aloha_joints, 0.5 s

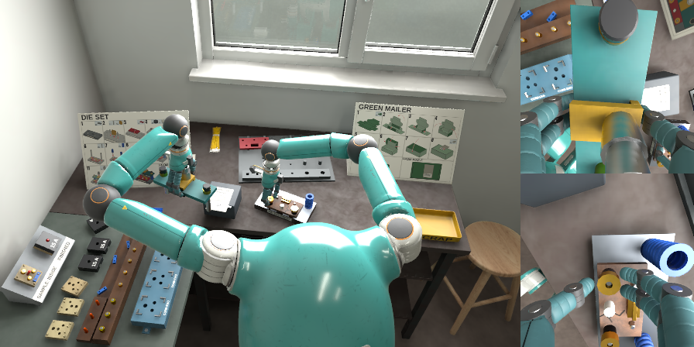R joints 119 29 -94 78 100 -74 104, 521 40 814, 0 0 -100, 85 -52 0, 30, tips 0 -24 145, 12 23 147, -12 23 147. L joints 105 93 -62 110 -74 98 11, 455 334 989, 0 0 -100, 84 -54 0, 65, tips 0 41 145, 12 -41 146, -12 -41 147. Torso joints 395. Base. Camera -542 209 1979, 71 -9 -69, -12 -99 1
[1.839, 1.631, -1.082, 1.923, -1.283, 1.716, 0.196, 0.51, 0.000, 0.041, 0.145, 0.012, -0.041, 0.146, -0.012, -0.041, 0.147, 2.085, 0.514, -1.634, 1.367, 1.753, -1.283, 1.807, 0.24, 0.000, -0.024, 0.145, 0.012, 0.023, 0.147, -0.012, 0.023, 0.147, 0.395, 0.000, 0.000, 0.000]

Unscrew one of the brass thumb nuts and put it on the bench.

[1.843, 1.630, -1.079, 1.921, -1.280, 1.723, 0.198, 0.40, 0.000, -0.006, 0.126, 0.012, -0.001, 0.134, -0.012, -0.001, 0.135, 2.128, 0.506, -1.712, 1.359, 1.817, -1.228, 2.873, 0.23, 0.000, -0.024, 0.145, 0.012, 0.023, 0.146, -0.012, 0.022, 0.147, 0.396, 0.000, 0.000, 0.000]
